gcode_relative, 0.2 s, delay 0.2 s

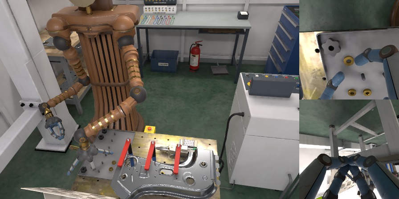R 467 -280 -6, 58 58 -58, -7 74 67, 6, tips 0 -14 178, 11 -2 179, 1 11 178, -10 -1 179. L 721 70 38, 0 0 -100, -79 -61 0, 39, tips 0 29 163, 146 0 157, 0 -29 162, -146 0 158. Base. Camera 1513 615 1233, -78 -12 -62, -12 99 -5

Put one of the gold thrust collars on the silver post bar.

T1 G91 G1 X0.0 Y0.0 Z0.0 A0.0 B0.0 C0.0 S0.0
T2 G91 G1 X0.1 Y0.4 Z-8.2 A0.0 B0.0 C0.0 S39.1
